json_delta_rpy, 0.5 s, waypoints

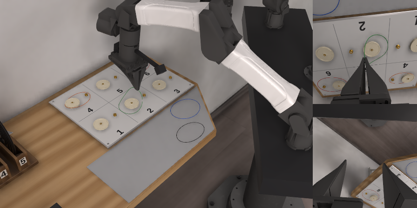R 249 -88 968, -1 -3 -100, 6 100 -3, 75. L 514 137 870, 10 -2 -99, 60 80 4, 2. Camera 354 1035 1622, 8 -74 -67, -99 -11 0

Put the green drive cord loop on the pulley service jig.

{"right": {"position": {"x": 0.1, "y": 1.0, "z": -0.3}, "rotation": {"roll": -0.1, "pitch": 0.0, "yaw": 0.1}}, "left": {"position": {"x": -18.4, "y": -28.7, "z": -31.1}, "rotation": {"roll": 1.5, "pitch": 4.9, "yaw": 0.1}}}
